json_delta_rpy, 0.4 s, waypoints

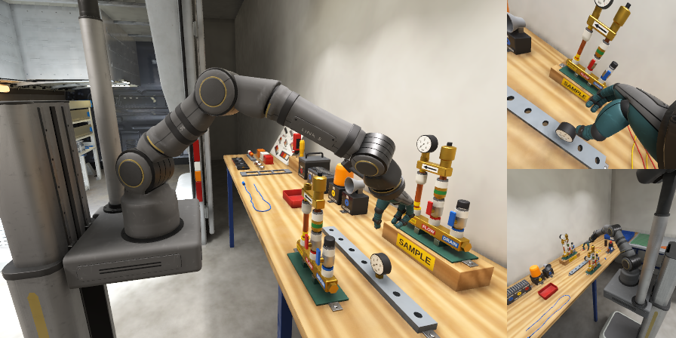R 600 -174 166, 0 25 -97, 100 0 0, 36, tips 13 15 104, 20 64 105, 5 64 105. Base. Camera 188 -637 447, 20 94 -27, 98 -21 -1

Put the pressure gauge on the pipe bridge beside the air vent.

{"arm": {"position": {"x": 3.2, "y": -1.9, "z": -72.7}, "rotation": {"roll": 0.7, "pitch": -0.3, "yaw": 0.0}, "grip": 0.44, "thumb": {"thumb_x": -0.1, "thumb_y": 0.2, "thumb_z": 0.0}, "index": {"index_x": 0.0, "index_y": -1.1, "index_z": 0.0}, "middle": {"middle_x": 0.0, "middle_y": -1.1, "middle_z": 0.0}}}
